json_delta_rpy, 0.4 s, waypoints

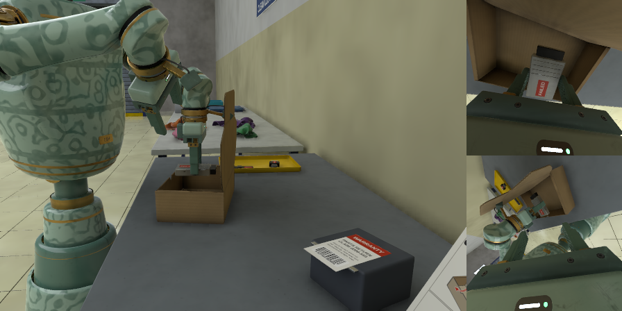R 478 -210 276, -16 68 -71, -9 -73 -68, 70. L 445 -19 116, -1 1 -100, 30 -95 -1, 58. Base. Camera 825 -831 353, -31 92 -23, 95 32 0

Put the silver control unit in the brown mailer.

{"right": {"position": {"x": -0.1, "y": 0.1, "z": 0.3}}, "left": {"position": {"x": 7.8, "y": -31.5, "z": -63.1}, "rotation": {"roll": -0.8, "pitch": -0.7, "yaw": -4.5}, "grip": 0.43}}
